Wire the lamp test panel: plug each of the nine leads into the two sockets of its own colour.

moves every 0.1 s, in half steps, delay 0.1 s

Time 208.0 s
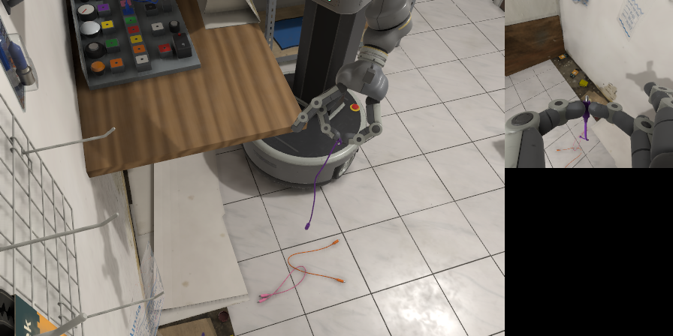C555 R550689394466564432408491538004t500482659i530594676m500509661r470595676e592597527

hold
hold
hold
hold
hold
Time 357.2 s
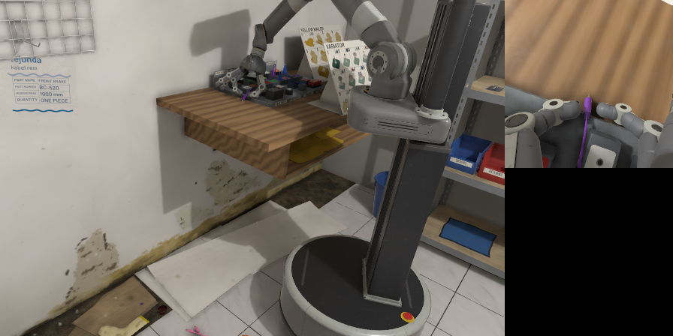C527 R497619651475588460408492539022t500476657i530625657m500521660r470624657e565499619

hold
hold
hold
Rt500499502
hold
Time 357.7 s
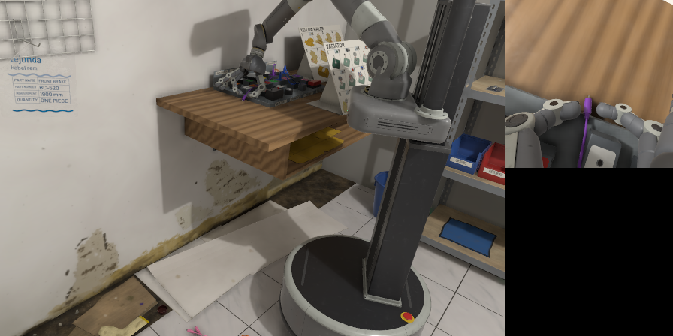C527 R497619651476588460408492539022t500476657i530625657m500521660r470624657e565499619

hold
hold
Rt500499502
hold
hold
Rt500503502m500496500
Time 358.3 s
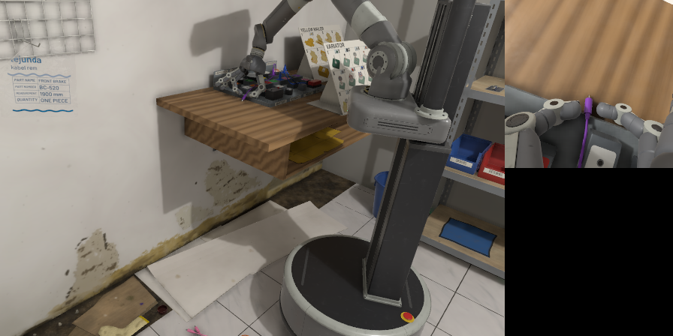C527 R497619651476588460408492539021t500477657i530625657m500521660r470624657e565499619

Rt500504501m500495500
Rm500495500
Rt500504500m500495500
Rm500495500
Rm500495500
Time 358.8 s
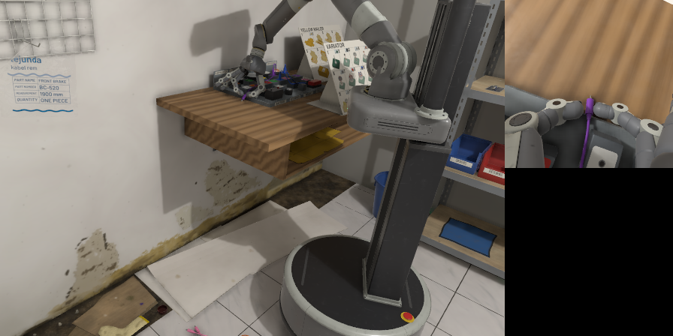C527 R497619651476588460408492539012t500480657i530625657m500516660r470624657e565499619

Rt500503501m500495500
Rt500503501m500495500
Rt500504501m500500499
Rt500499500m500499499
Rt500504497i500497503m500490494r500497503
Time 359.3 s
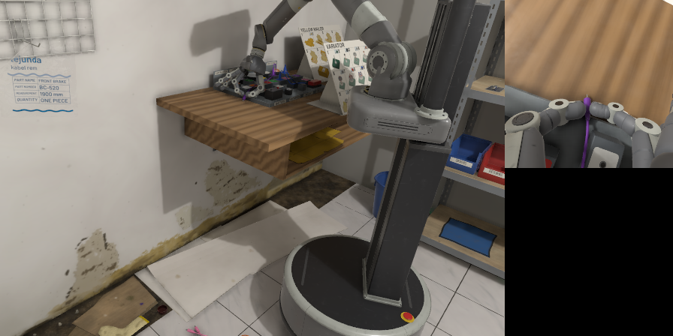C527 R497619651475588460408492539004t500483658i530625657m500511661r470624657e565499619

Rt500509494i500493506m500482489r500493506
R500502500t500513492i500493506m500476484r500493506
R500496500i500492506m500477485r500492506
R500490500t500514492i500492506m500476484r500492506
R500484500t500513493i500492506m500478486r500492506
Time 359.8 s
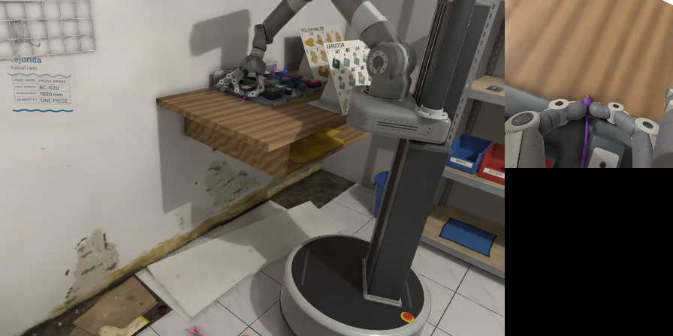C527 R497619651475588460408492539004t500483657i530618663m500511660r470618663e565499619

R500478500t500509495i500492505m500483490r500492505
R500474500t500506496i500492505m500488493r500492505
R500474500i500492505r500492505
R500482500i500492505r500492505
Ri500492504r500492504
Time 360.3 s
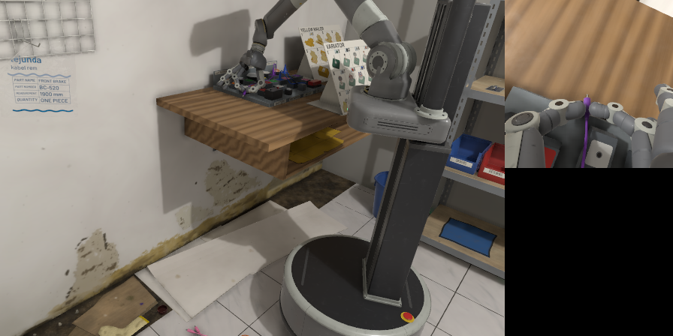C527 R497613651475588460408492539004t500483658i530605672m500510661r470605672e566496617

hold
hold
R502482512500500502500t500508495i500497501m500486491r500496501
R507462530502502506500t500509495i500497501
R519446556508510518500t500510495m500485491
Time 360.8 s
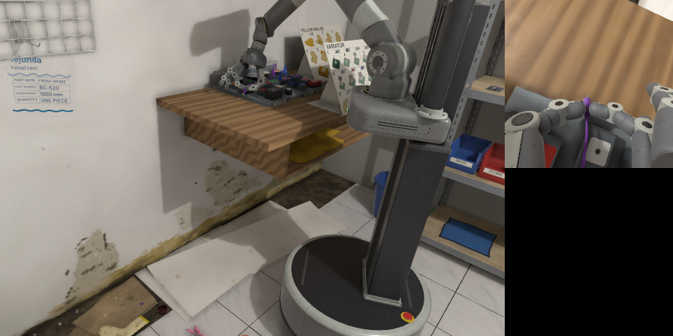C527 R496611652474588460408491539004t500483658i530597675m500510661r470597675e567495617

R528438575511518528500t500511494m500483489
R538432587521522528500t500513493m500480487
R542434589530524525500t500514492m500477485
R548436585538522517500t500512493i500499501m500480487r500499501
R558442585542520507500t500514491m500477484r500500501
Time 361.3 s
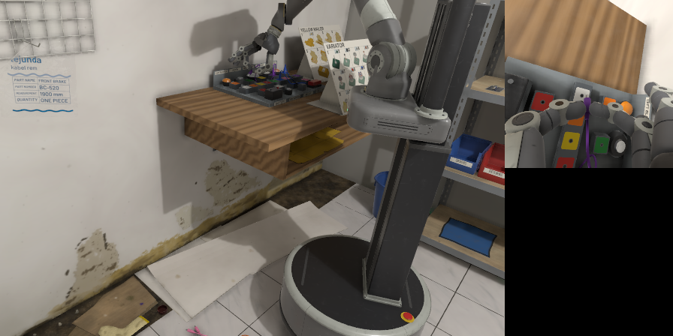C527 R505592676449584484422462549004t500483658i530595676m500510661r470594676e585482612

R568450583542516497500t500516490i500499500m500475482
R574460582542512489500t500518488m500472479
R578474582542508481500t500519487m500470476
R582484582541506473500i500501500
R582498580537504467500
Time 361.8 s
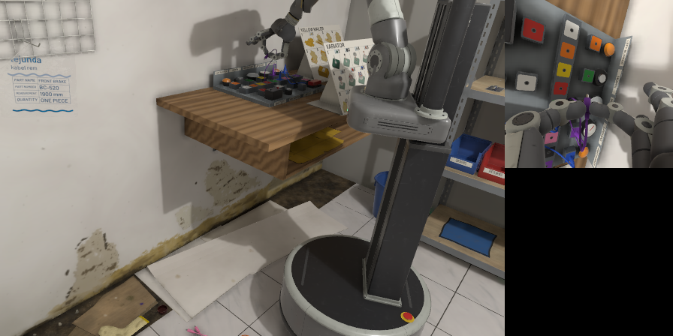C527 R523581698453586521425449541003t500484658i530594676m500510661r470595677e590475604

R584510580535504463500
R582522580531506461500
R580532580527506461500
R572544581519504458500
R566552583513504458500
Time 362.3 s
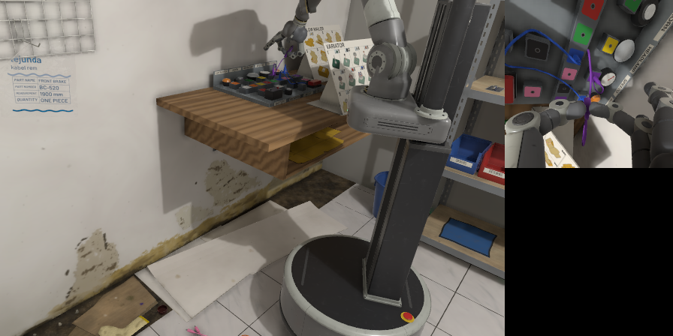C527 R547585721483586549412465531003t500484658i530595676m500510661r470594677e582477605

R556558581507506462500
R549560573503506468500
R531564545502502480500
R516564516502500492500
R506540502
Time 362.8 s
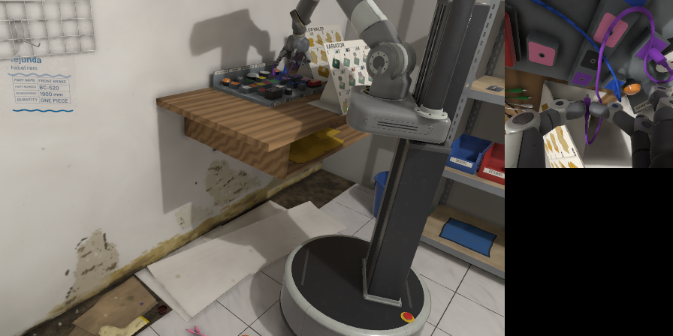C527 R561601741510584553406490533003t500484658i530595676m500510661r470594677e567496617

hold
hold
hold
R500502500
hold
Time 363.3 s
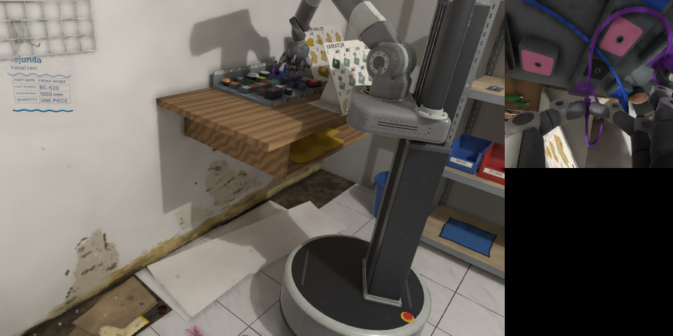C527 R562605741511583554406491533003t500484658i530595676m500510661r470594677e566498619

R504502496498500496500
R506504492496498494500
R504508494
R502512498
R500514500500500498500
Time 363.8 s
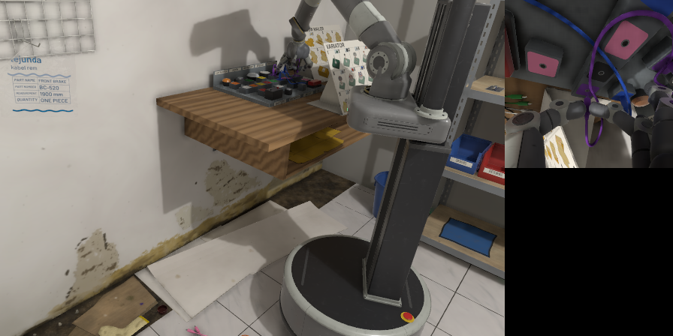C527 R563606741512584553406493532003t500484658i530595676m500510661r470594677e566499619

R498514500
R498512500
hold
hold
R498500498
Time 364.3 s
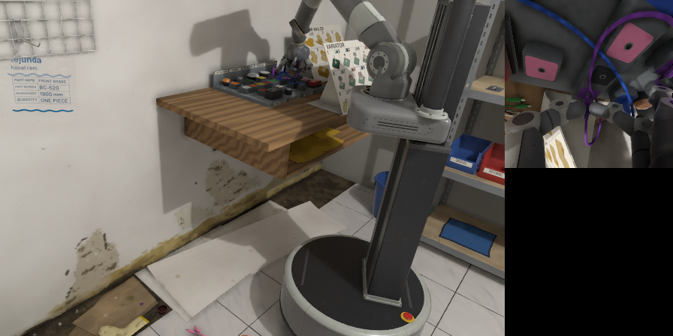C527 R563608741512584553406493533003t500483658i530595676m500510661r470594677e566500620

R498496498
R498498496
R496502494500498496500
R496508496
R498512498
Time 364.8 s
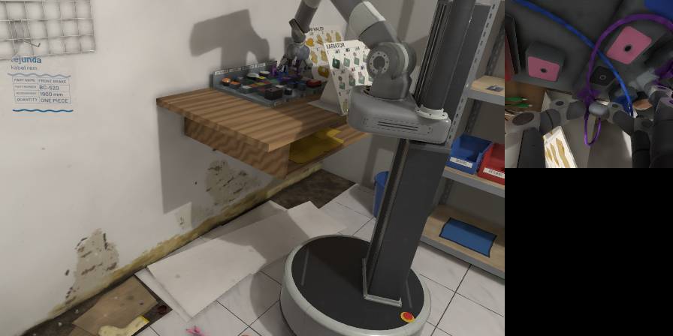C527 R563608740512584553406494532003t500483659i530594677m500510661r470594677e565499619

hold
hold
hold
R498506498
R498502500
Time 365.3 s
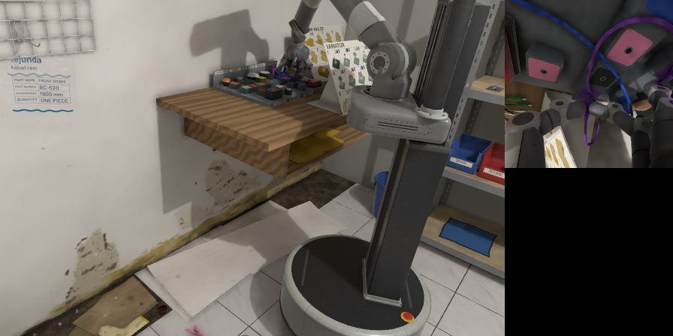C527 R563608740513584553405494532003t500483659i530594677m500510661r470594677e565499619

R498500504
R500498506
R500498506
hold
R500500500
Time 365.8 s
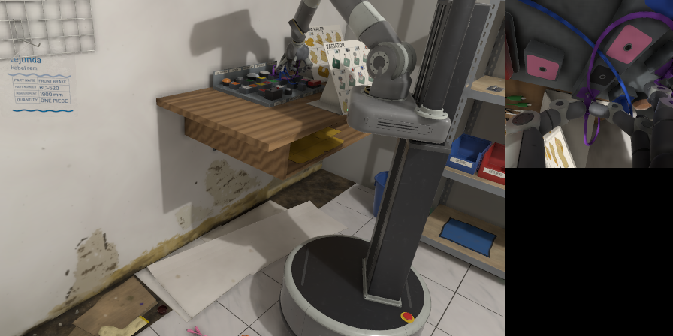C527 R563607741513584553405494532003t500483659i530594677m500510661r470594677e565499619

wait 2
R502500500
R504502502
R502506502
R500508500
R500506498t500519488i500499500m500471480
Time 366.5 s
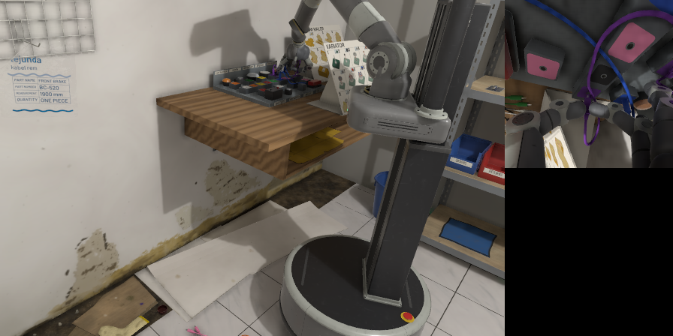C527 R564608741513584553405494532003t500483659i530595676m500510661r470594677e565500620

Rt500520486m500469477
R500504500t500521486
hold
hold
hold
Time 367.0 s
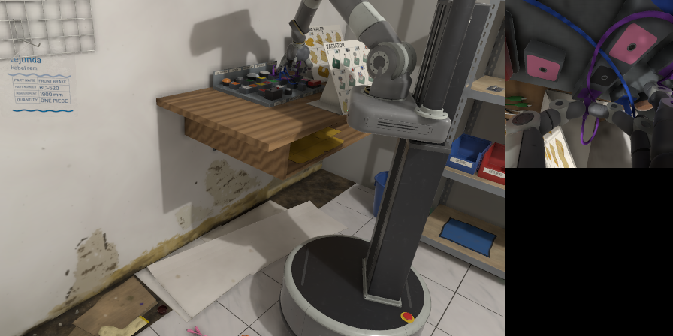C527 R564608741513584553405494532003t500483660i530594676m500509661r470594677e565500620

hold
hold
hold
Rt500523484i500501500m500470478
R494502500
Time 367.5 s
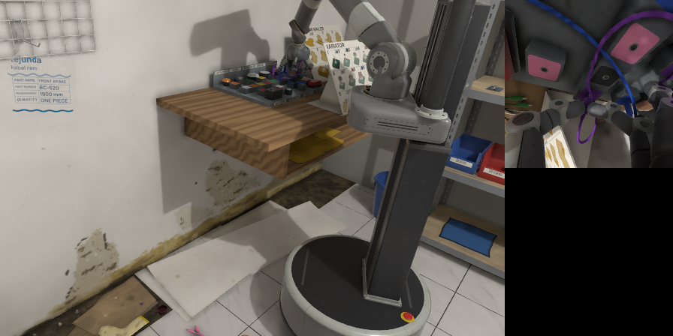C527 R564608741513584553405495532002t500482661i530594676m500508660r470594677e565500620

R490504502
R490504502t500525482
R488504502
R494502502t500521485m500476482
R494502502
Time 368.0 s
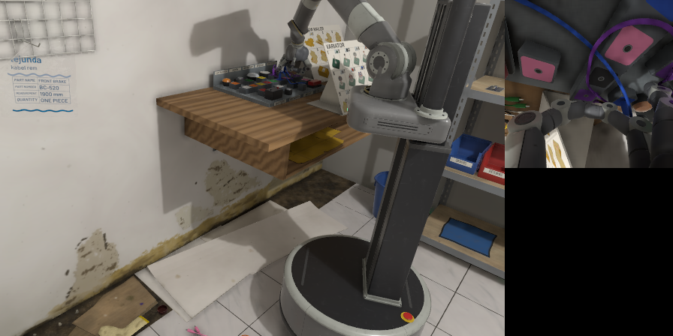C527 R562609741513584553405494532000t500485659i530594677m500502657r470594677e564501620

hold
hold
hold
R506492494
R512482488498500500500
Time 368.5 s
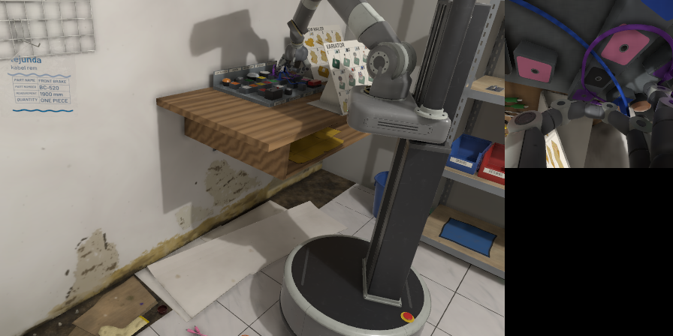C527 R562609741513584553405494532000t500485659i530594677m500502657r470594677e565500620

R512470484494500504500
R510464484488502508500
R502462488482504514500e540480507
R496464488474506519500e546490517
R492466488470506523500
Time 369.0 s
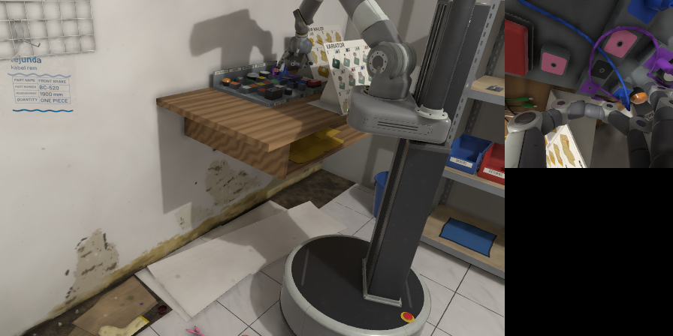C527 R563600737505591540407489536000t500485659i530594677m500502657r470594677e574494620

R492468488470506523500m500478483
R492472492472506521500t500517488i500494502m500482487r500495502
R494480494478504518500t500513491i500491504m500488491r500492503
Rt500509493i500491503m500493495r500491503
R502498498496500504500t500505495i500491503m500499498r500491503
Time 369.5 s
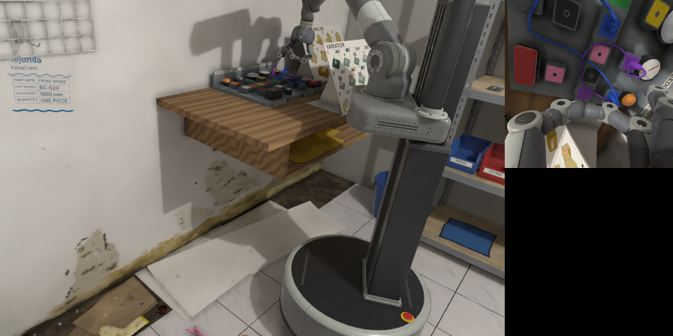C527 R561593734492597521411483543000t500485659i530589679m500503657r470589679e582497626

Rt500501498m500504502
Rt500500498i500507497m500505502r500507497
Ri500517493r500516493
Ri500521491r500520491
R498504502496494502500t500499500i500515493m500502501r500515493
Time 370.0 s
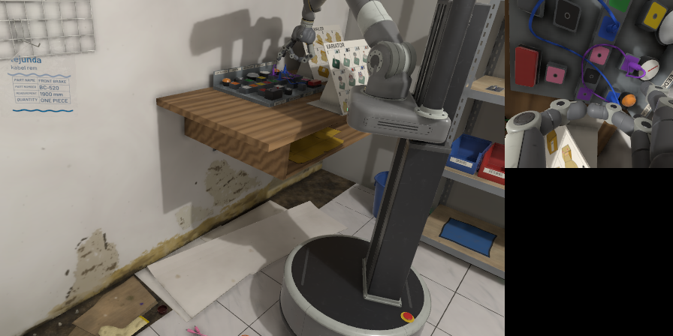C527 R562593734491598520411483543000t500485657i530593677m500508658r470593677e583497627

R500510502490480504500t500496500i500515491m500506501r500517490
R502520504486470508500t500492501i500516490m500512502r500519487
R500528506484466512500t500491501i500516489m500512502r500519487
R498532506484468512500t500494501i500512491m500508501r500514490
R498534506484470510500t500497500i500509493
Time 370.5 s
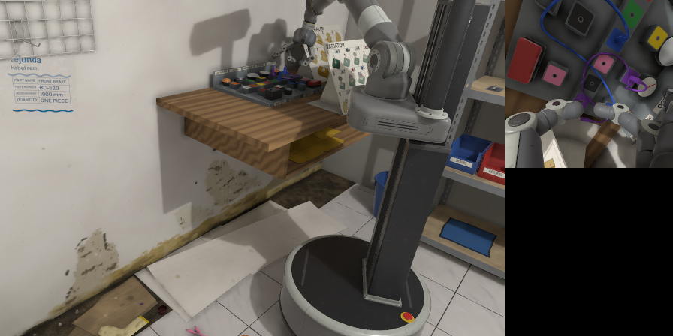C527 R561598735482598505405481523017t500478658i530617663m500519660r470621660e588506634

R498528504488476506500i500506495
R498520502492486504500
R498510500496492504500t500501500
Rm500499500
hold
